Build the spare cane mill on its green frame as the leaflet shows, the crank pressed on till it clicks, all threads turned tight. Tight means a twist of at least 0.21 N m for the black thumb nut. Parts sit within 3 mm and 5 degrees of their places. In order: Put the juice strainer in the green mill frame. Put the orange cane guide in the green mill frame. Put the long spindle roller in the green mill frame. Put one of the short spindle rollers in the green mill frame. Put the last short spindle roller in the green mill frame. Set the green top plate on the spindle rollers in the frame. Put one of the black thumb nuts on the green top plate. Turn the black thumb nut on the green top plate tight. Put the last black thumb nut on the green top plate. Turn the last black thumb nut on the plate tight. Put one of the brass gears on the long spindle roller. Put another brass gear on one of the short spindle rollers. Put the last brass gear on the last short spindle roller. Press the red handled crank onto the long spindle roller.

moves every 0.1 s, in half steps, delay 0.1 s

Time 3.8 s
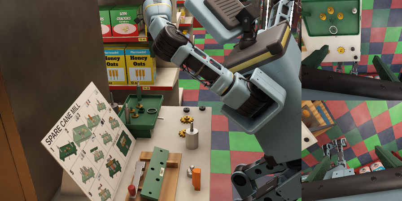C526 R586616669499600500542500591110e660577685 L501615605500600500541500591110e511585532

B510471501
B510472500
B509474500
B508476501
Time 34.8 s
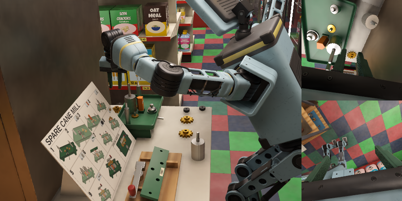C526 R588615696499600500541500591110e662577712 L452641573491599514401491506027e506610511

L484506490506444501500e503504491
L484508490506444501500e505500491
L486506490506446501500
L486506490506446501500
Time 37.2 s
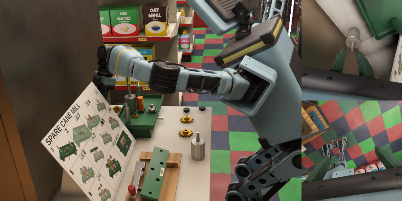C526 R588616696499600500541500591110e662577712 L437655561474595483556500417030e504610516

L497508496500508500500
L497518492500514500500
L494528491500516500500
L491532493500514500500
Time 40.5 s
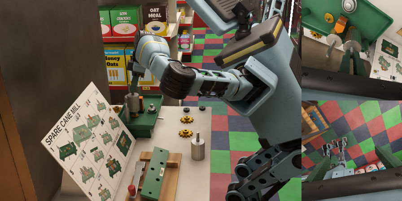C526 R588615696499600500541500591110e662577712 L471643568469595497509500400010e514606499

L497518505
L500518500
L502516500
L502522500
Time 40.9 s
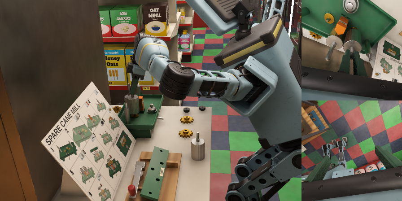C526 R588615696499600500541500591110e662577712 L470646568468595497510500401010e514607499

L500530500
L500538498
hold
L498540498
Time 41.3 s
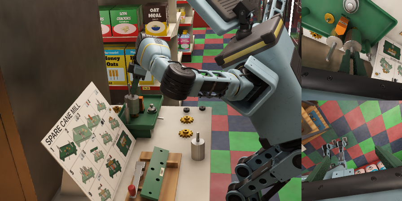C526 R589616696499600500541500591110e662577712 L471646569466594497510500400010e514608499

hold
hold
L500506498
L499482496
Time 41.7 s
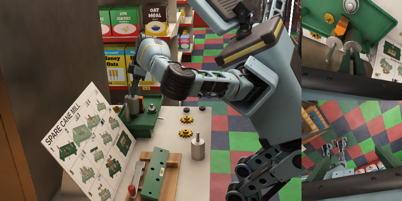C526 R589616696499600500541500591110e662577712 L471647569467594497510500401010e514608499

L499478496
L504482499
L504492501
hold
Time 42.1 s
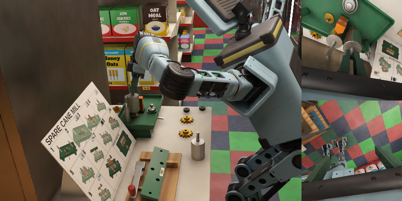C526 R588615696499600500541500591110e662577712 L471644568470595497510500401010e514607499

hold
hold
L502498500500500502500
L500504502
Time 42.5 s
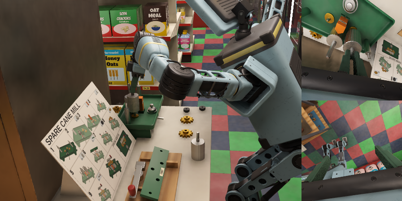C526 R588615696499600500541500591110e662577712 L471644568469595497510500401010e514607499

L500508502501500504500
L500508500499500504500
L500508500499500504500
L500508500501500504500
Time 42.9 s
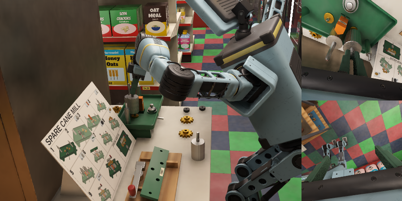C526 R588615696499600500541500591110e662577712 L470646568467594497510500401010e514608499

L500508500500500502500
L500498500
hold
hold
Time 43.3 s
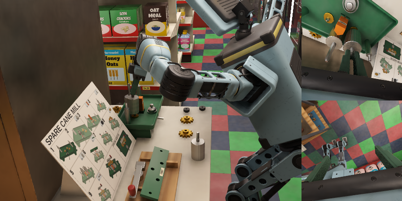C526 R588616696499600500541500591110e662577712 L470647568466594497510500401010e514609498

hold
hold
hold
L500496500
L500494500
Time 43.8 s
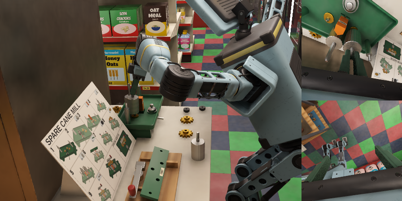C526 R588615696499600500541500591110e662577712 L470647568466594497510500401010e514609498

L500490500
hold
hold
hold
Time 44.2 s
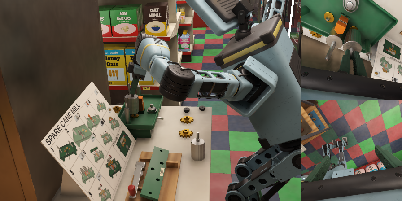C526 R588615696499600500541500591110e662577712 L470646568466594497510500401010e514608499

L502498502
L502502502500500500500
L502506502502500498500
L502508502
L502510502500500500500
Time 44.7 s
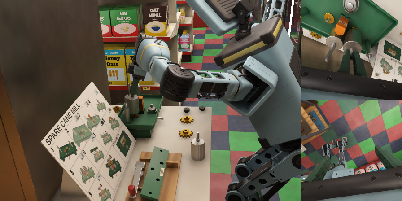C526 R588615696499600500541500591110e662577712 L470647568467594497510501401010e514609498

L500496500
hold
hold
L502498500
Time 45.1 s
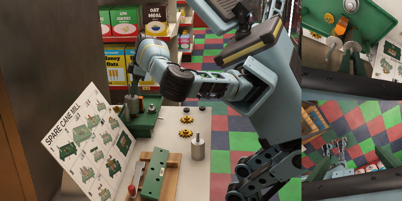C526 R588616696499600500541500591110e662577712 L470647569467594497510500401010e514609499

hold
hold
L500492502
L500488502
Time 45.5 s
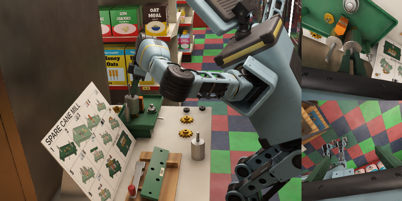C526 R588615696499600500541500591110e662577712 L470647568467594497510500401010e514609498

hold
L502494500
hold
hold
hold
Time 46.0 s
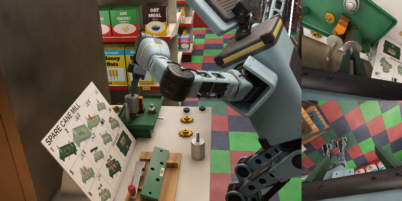C526 R588615696499600500541500591110e662577712 L470646569467594497510501401010e514608499

L500498500499500496500
L500500502499500494500
L500502502499500496500
L500506500
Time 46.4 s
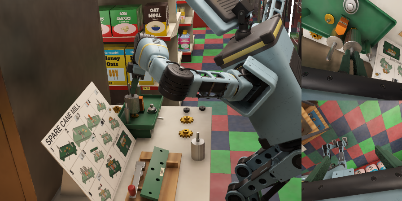C526 R588615696499600500541500591110e662577712 L470646569470595497510500401010e513608499

L500508500
L502508500
L500508500
L500510500
